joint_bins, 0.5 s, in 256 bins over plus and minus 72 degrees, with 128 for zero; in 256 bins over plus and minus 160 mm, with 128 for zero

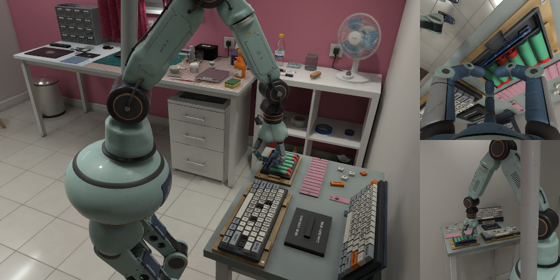R joints -6 24 121 -8 24 16, 415 36 46, 7 -3 -100, 100 -6 7, 20, tips 0 -18 133, 15 9 133, -16 9 133. Torso joints 286. Base. Camera 224 -928 675, -1 87 -50, 100 2 0

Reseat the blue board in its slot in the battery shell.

125 127 132 120 123 171 37 128 128 128 128 128 128 128 128 128 128 128 128 128
